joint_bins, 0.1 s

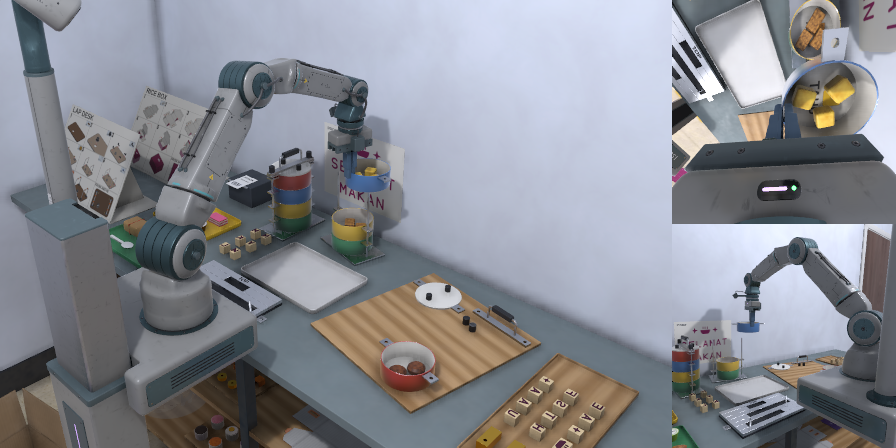R joints -14 40 -13 73 9 69 -76, 664 60 309, 0 0 -100, 97 -24 0, 2. Torso joints 606. Base. Camera -634 -1107 1091, 64 60 -47, 69 -73 1

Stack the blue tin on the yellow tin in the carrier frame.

125 137 129 112 128 135 135 1 128 128 128 128
